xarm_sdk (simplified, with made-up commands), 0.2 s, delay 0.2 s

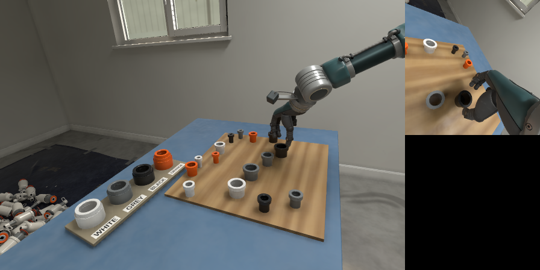R 296 -599 74, 0 0 -100, 41 -91 0, 55, tips 15 12 124, 24 82 126, 6 82 125, -10 40 66, -21 39 60. Base. Camera 376 124 406, 23 -89 -40, -97 -22 -9
arm.set_servo_cartesian([295.9, -599.1, 74.2, 179.7, -0.1, 24.2])
arm.set_gripper_position(491)
arm.move_thumb(14.5, 11.6, 124.4)
arm.move_index(24.1, 82.2, 125.5)
arm.move_middle(6.1, 81.9, 125.1)
arm.move_ring(-9.8, 39.8, 66.1)
arm.move_little(-21.2, 38.8, 59.8)
base.move(0.0, 0.0, 0.0)

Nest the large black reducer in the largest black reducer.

arm.set_servo_cartesian([296.9, -599.3, 54.5, 179.8, 0.0, 24.2])
arm.set_gripper_position(492)
arm.move_thumb(14.4, 11.4, 124.4)
arm.move_index(24.0, 82.0, 125.5)
arm.move_middle(6.1, 82.4, 125.1)
arm.move_ring(-9.8, 39.8, 66.0)
arm.move_little(-20.9, 38.8, 59.9)
base.move(-0.1, 0.0, 0.0)
